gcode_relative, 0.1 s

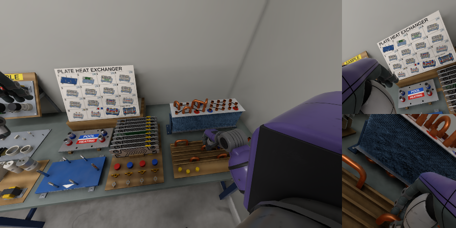R 316 -359 57, -1 0 -100, 94 -33 -1, 8, tips 15 36 125, 23 59 125, 6 58 126, -10 40 63. L 408 168 444, 0 0 -100, -100 0 0, 96, tips 15 12 123, 21 -106 124, 4 -106 125, -13 -107 122. Base. Head -27 44. Camera 102 -37 609, 64 -33 -70, -46 -89 0

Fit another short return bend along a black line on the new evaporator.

T1 G91 G1 X5.6 Y-7.6 Z17.7 A0.0 B0.0 C3.7 S0.0
